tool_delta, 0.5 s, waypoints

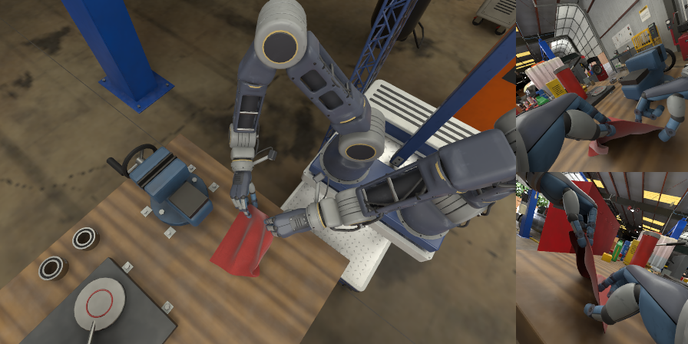R 4 750 259, 34 76 -55, -41 -41 -81, 16, tips 13 20 104, 13 59 105, 5 36 62, -9 34 55. L 48 674 202, -48 85 21, 82 34 46, 0, tips 12 -32 106, 14 -43 106, 5 -38 53, -8 -36 47. Camera 1664, 3 89 45, 100 -3 0

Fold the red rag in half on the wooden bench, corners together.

R499507500500500500490t500506500i500492500m501500500r500499500 Lt501485495i502512495m500500500r500501500
